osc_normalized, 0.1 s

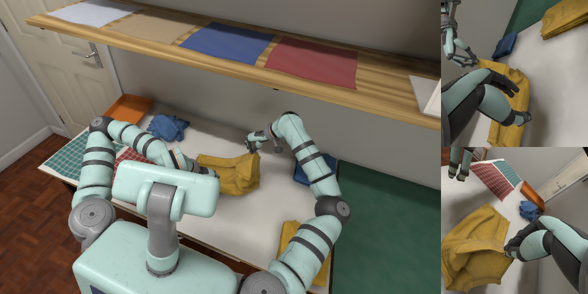R 591 -69 991, 0 0 -100, 9 100 0, 0, tips 10 34 105, 17 36 103, 3 44 104. L 397 33 950, 0 0 -100, -72 69 0, 40, tips 13 -13 104, 18 -66 106, 3 -66 106. Base. Camera -2 -145 1641, 64 22 -74, 38 -92 5

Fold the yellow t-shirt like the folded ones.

[-0.005, 0.015, 0.027, 0.000, 0.000, 0.000, 1.00, 0.000, 0.000, 0.000, 0.000, 0.000, 0.000, 0.000, 0.000, 0.000, -0.005, 0.014, 0.005, 0.005, -0.002, 0.030, 0.00, 0.000, 0.000, 0.000, 0.000, 0.000, 0.000, 0.000, 0.000, 0.000, 0.000, 0.000, 0.000]
